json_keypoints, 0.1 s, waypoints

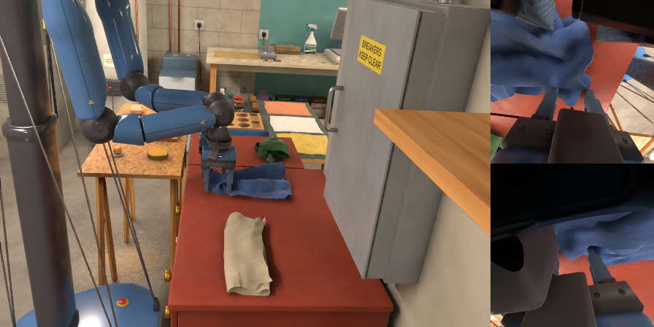R 442 -122 940, 0 0 -100, 100 -1 0, 56. L 429 -14 935, 0 0 -100, -100 1 0, 51. Base. Camera 418 -1292 1530, 8 91 -40, 100 -6 6
{"right": {"points": [441.8, -121.8, 1060.4, 404.1, -121.7, 940.3, 480.1, -122.3, 940.4]}, "left": {"points": [429.6, -14.4, 1055.1, 393.7, -14.1, 935.2, 465.1, -14.7, 935.0]}, "base": [0.0, 0.0, 0.000]}

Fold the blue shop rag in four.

{"right": {"points": [441.0, -121.6, 1062.6, 403.3, -121.6, 942.5, 479.3, -122.2, 942.6]}, "left": {"points": [429.6, -14.3, 1055.2, 393.7, -14.0, 935.2, 465.1, -14.7, 935.1]}, "base": [0.0, 0.1, 0.000]}
